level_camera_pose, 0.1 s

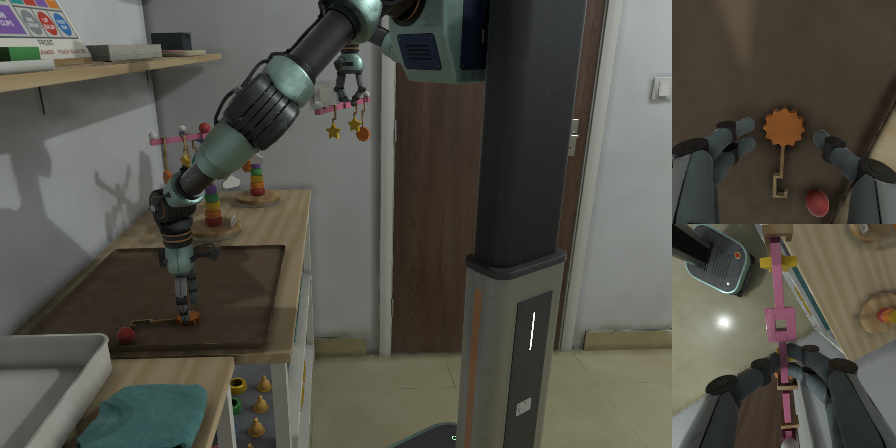R 42 178 1713, 0 100 1, -87 -1 49, 2, tips 0 -10 145, 12 9 146, -12 9 146. L -333 531 1008, 0 100 1, 19 1 -98, 64, tips 0 41 145, 12 -40 146, -12 -40 147. Base. Camera 1390, -1 33 94, 100 2 0
R510545678500600501413499549002t500500500i500500500m500500500 L417633502500600501519501402064t500500500i500500500m500500500 B500500500

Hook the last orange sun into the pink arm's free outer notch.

R510544678500600501413499549000t500523488i500479489m500481491 L417636502500600501519501402064
